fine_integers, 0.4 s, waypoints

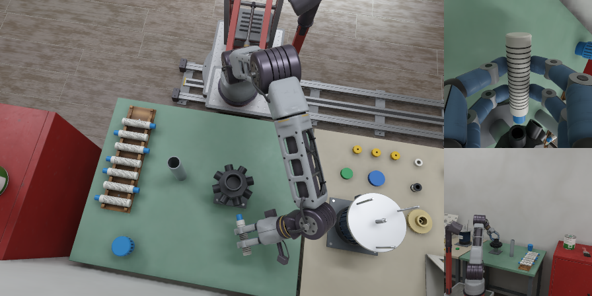R 923 104 848, 24 -60 -76, 29 -71 65, 17, tips 19 -15 145, 18 18 146, -18 17 146, -18 -16 145. Base. Camera 963 46 1804, -30 -5 -95, -17 99 0
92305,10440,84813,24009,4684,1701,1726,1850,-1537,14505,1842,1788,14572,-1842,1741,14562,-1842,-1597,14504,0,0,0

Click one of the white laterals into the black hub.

91481,10628,84633,23973,4952,1626,263,1847,1756,12503,1842,-3011,11075,-1842,-3059,11062,-1842,2903,11404,6,10,0
